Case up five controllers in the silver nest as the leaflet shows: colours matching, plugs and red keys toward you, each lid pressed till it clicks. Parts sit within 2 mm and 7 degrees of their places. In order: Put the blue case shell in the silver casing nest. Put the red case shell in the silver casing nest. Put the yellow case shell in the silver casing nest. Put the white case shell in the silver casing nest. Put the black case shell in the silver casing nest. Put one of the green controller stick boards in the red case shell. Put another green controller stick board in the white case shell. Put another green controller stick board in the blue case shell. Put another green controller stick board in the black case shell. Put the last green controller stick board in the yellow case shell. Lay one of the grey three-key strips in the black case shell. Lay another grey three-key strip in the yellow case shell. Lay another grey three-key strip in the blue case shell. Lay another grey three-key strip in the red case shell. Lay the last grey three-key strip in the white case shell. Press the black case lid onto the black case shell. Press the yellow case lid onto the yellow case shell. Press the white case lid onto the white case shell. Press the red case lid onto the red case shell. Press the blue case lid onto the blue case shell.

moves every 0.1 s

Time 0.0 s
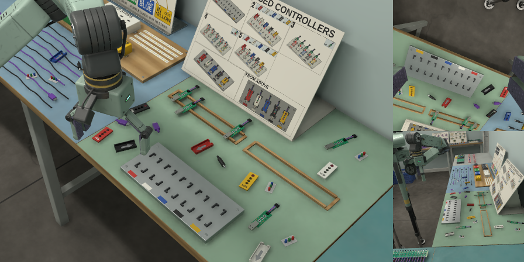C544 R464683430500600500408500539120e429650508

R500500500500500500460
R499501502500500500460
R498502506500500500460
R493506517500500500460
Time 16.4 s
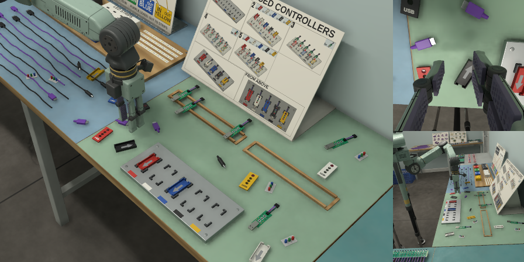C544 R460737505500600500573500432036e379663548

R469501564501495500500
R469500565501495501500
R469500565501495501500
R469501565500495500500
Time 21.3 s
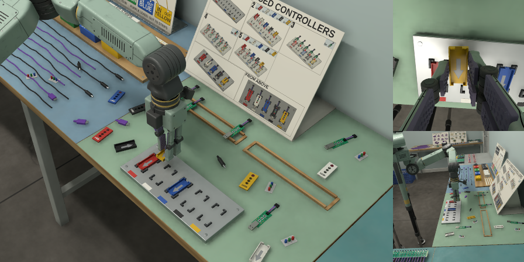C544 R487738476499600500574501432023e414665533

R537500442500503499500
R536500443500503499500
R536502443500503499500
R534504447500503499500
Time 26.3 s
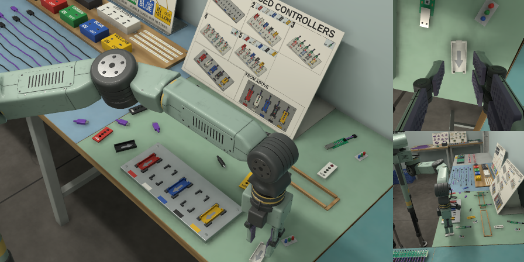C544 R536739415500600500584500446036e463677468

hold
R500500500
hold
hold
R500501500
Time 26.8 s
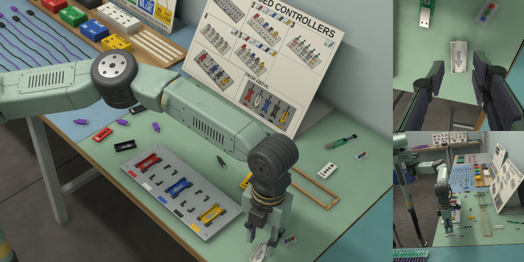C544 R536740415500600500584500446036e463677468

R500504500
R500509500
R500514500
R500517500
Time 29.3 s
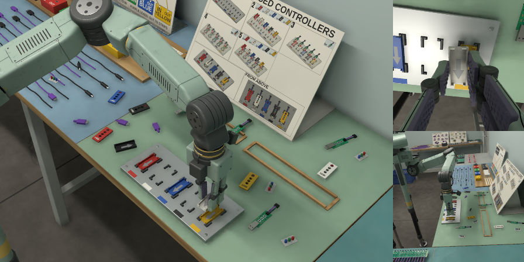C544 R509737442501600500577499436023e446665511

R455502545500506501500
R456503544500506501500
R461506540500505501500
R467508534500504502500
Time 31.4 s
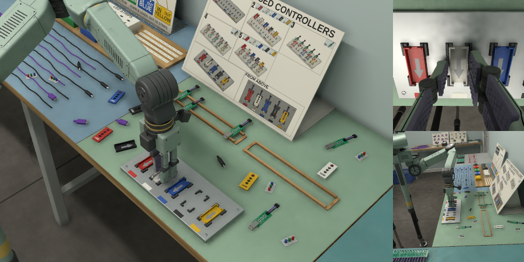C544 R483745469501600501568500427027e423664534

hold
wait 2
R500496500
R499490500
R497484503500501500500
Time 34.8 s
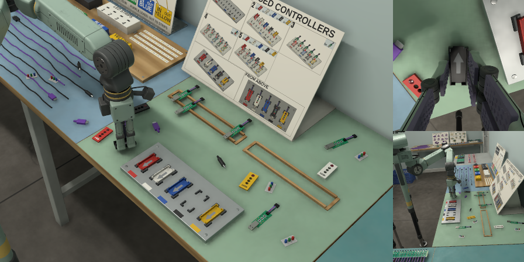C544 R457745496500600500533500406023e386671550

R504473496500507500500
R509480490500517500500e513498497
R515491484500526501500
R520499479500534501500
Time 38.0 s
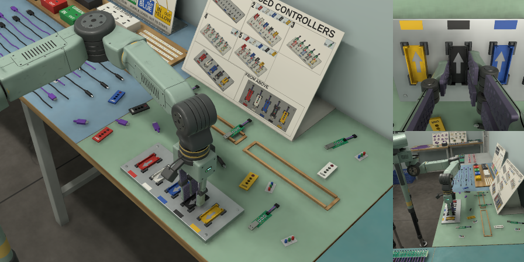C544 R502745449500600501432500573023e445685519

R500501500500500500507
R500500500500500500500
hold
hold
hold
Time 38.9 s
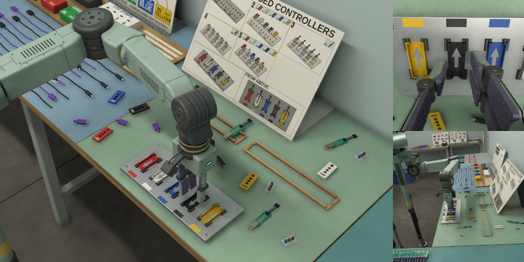C544 R501740450500600501430499572030e445684519

R497486524500486500500
R495494540500478500500
R494499554500470500500
R493500561500466500500
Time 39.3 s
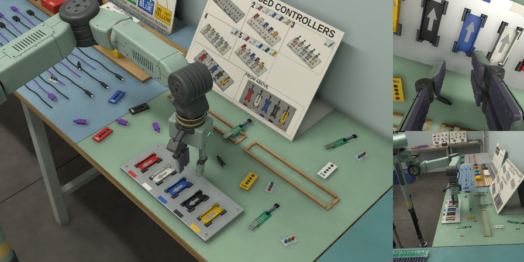C544 R499737468500600501410500543033e436681528

R492500564500465500500
R491500564500465500500
R492500563500465500500
R492500563500465500500
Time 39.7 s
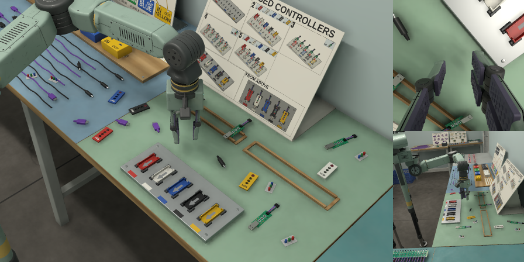C544 R496737495500600500400500492033e420680540

R492501563500465500500
R492503564501465500500
R493506556501469500500
R494508547501474500500e481505508
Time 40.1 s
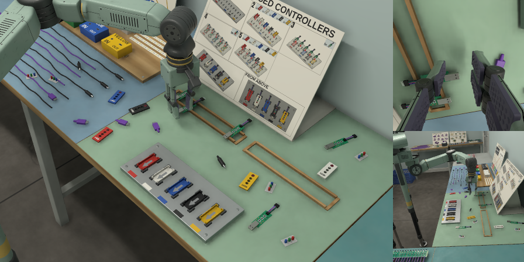C544 R492739520500600500416500446033e407680547

R496507532500482500500e489507505
R498505516500491500500
R500502506501497500500
hold
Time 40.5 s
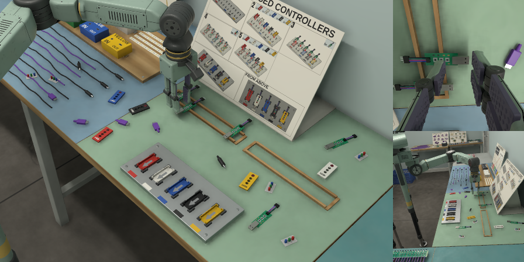C544 R492741527500600500423500436033e404682548

hold
hold
R499502499
R499505498
R499510498
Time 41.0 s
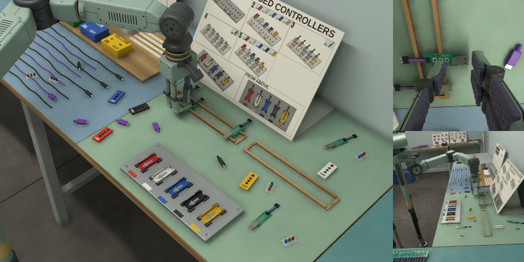C544 R492742527500600501423501436033e404682548

R499514499
R499512500
R500507500500500500488
hold
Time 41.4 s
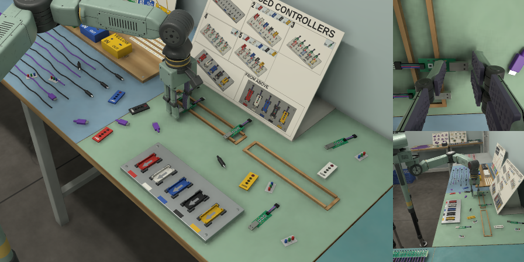C544 R491746527500600501423500436032e404685548

hold
hold
R500499500
R500495500
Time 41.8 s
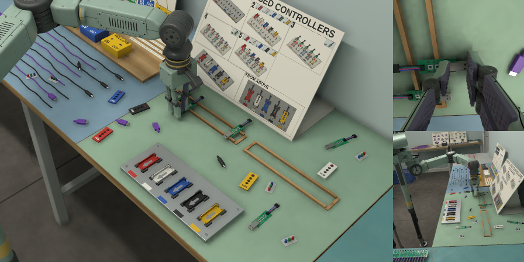C544 R491746526500600500423500436021e404685548

R500489499
R498481496
R495476490500499500500
R489483475
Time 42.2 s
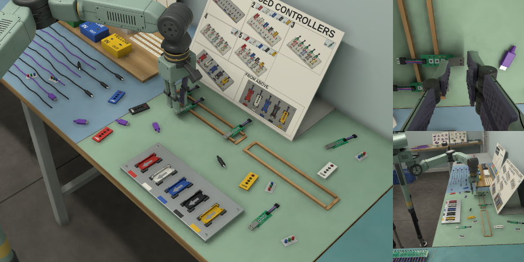C544 R490739524500600500423501436021e403681548

R482493459500499500500
R476499446500498501500
R472500437499498501500
R471501433499498500500
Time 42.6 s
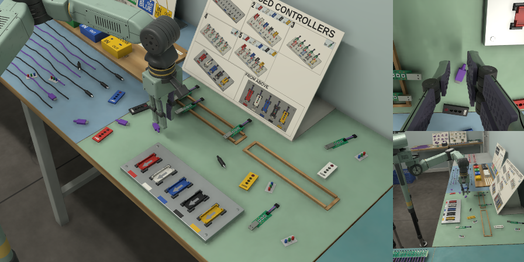C544 R483737507500600501425501434021e403678548

R471503433499498500500
R473506439499498501500
R479507451499498501500e519501493
R486507466e515504495
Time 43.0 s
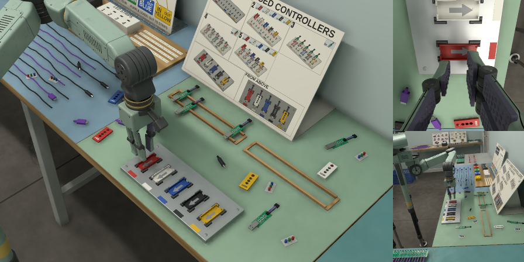C544 R470739478500600501427501432021e409676545

R493505482
R497502493
hold
R500500500
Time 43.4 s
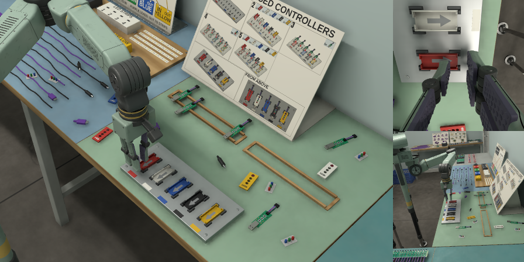C544 R468740474500600500427500432021e411677544

hold
hold
R500498500
R500496500
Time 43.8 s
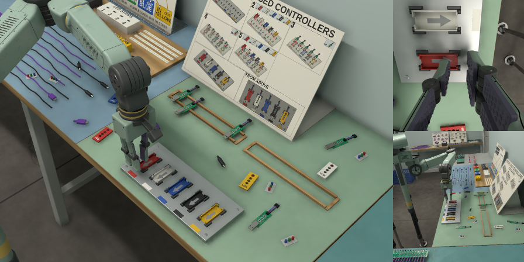C544 R468741474500600500427500432021e411677544

R502493504
R505492511500500500512
R511494526
R518498541500501500500
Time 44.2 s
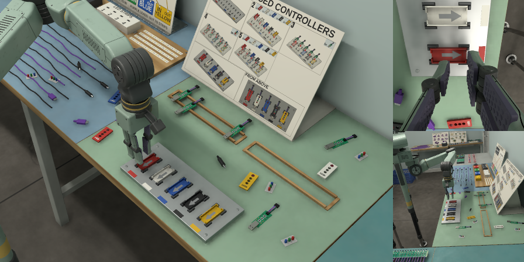C544 R470738477500600500427500432022e409676545

R524500554500502500500
R528500563500503500500
R529501566
R529503566501502499500
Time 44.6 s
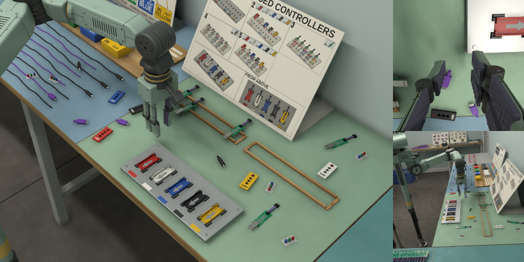C544 R480737500499600499425499434033e403678548

R526507560501502499500
R522509550501502500500
R514507532
R508504517
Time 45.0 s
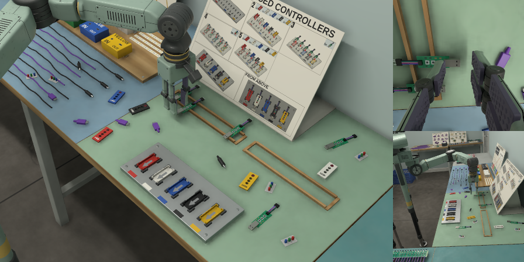C544 R491740525499600499423499436033e404681548

R503502506
hold
hold
hold
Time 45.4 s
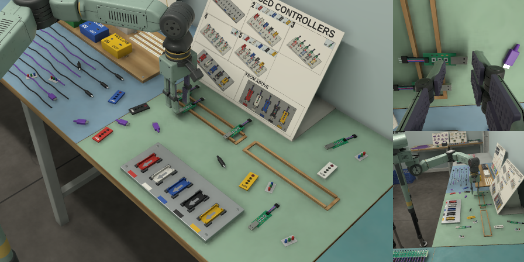C544 R491741527499600500423499436033e404681548

R500502499
R500505499
R500510499
R500513500
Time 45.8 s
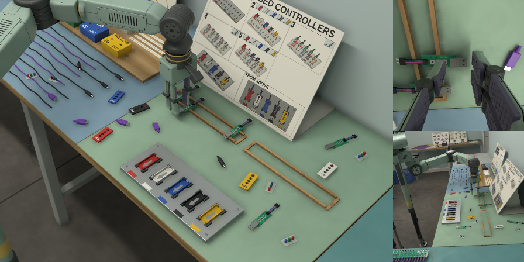C544 R491743526500600500423500436033e404682548

R500511500
R500506500
R500502500
R500501500
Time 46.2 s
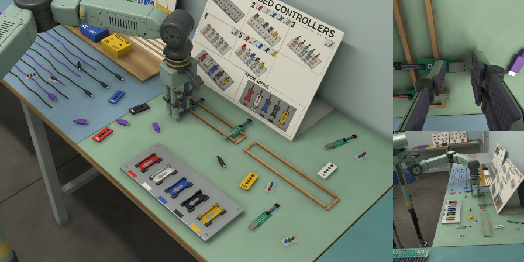C544 R491746526500600500423500436033e404684548

R500501500500501499488
hold
R500500500500500500500
hold
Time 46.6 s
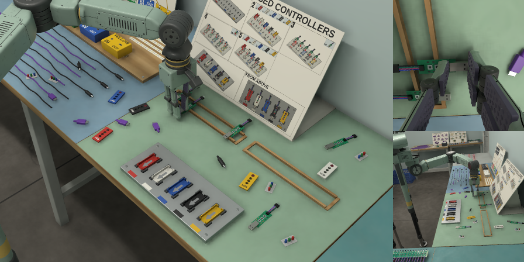C544 R491746526500600500423500437021e403684548

hold
hold
R500500500500500500512
hold
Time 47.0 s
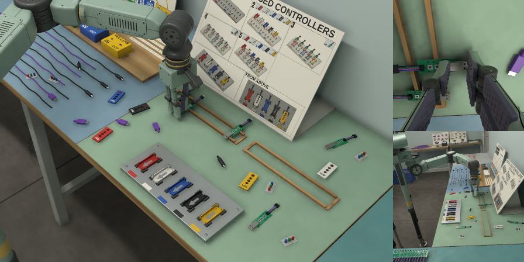C544 R491746526500600500423500436023e404684548

hold
hold
hold
R500500500501500499500
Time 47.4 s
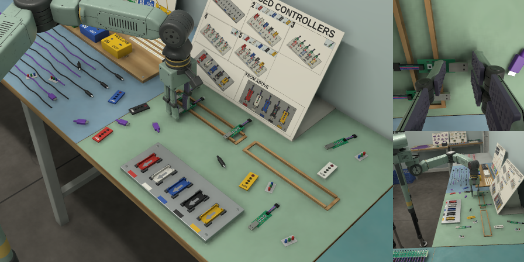C544 R491746526500600500423500436033e404684548

R500499500502500497500
R500497500503500496500
R500497500504500496500
R501498500503500497500
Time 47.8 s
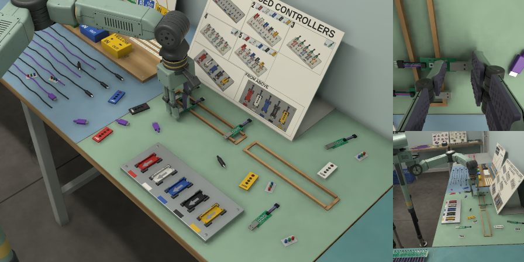C544 R491746526504600503423505437033e401683549

R500499500501500498500
hold
hold
hold
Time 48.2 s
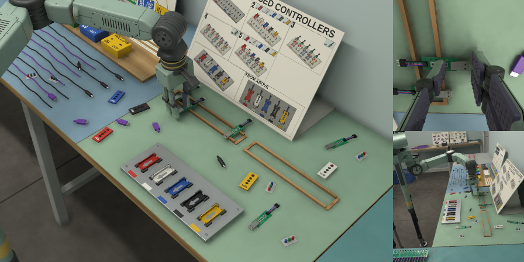C544 R491745526507600505423509437033e401683549

R500502500
R500503500
R500504500
R500503500
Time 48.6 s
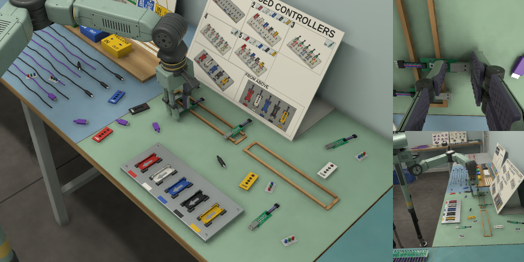C544 R491746526507600505423508437033e401683549

R500502500
hold
R500500500501500500488
hold
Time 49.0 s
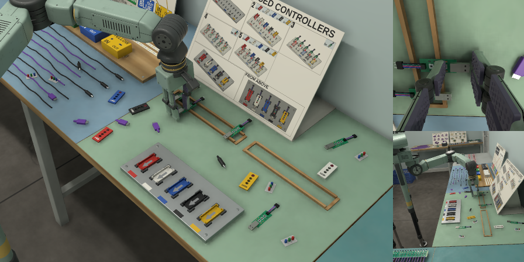C544 R491747526507600506423509437032e401683549

hold
hold
hold
hold
R500500500500500500496
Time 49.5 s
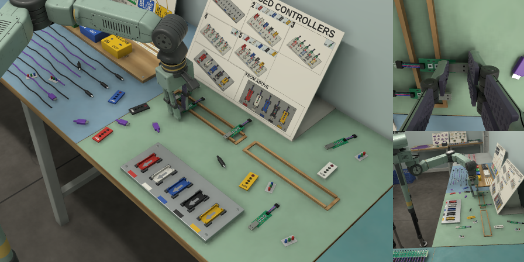C544 R491747526507600506423509437024e401683549

hold
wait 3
R500495500
R500488499e499497500
R499480496e500493499
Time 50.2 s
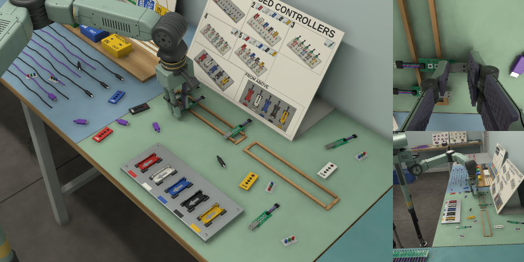C544 R491745526507600506423509437024e401682549

R496476490500499500500e499490499
R489482475
R481492459500499500500
R475499445500498500500
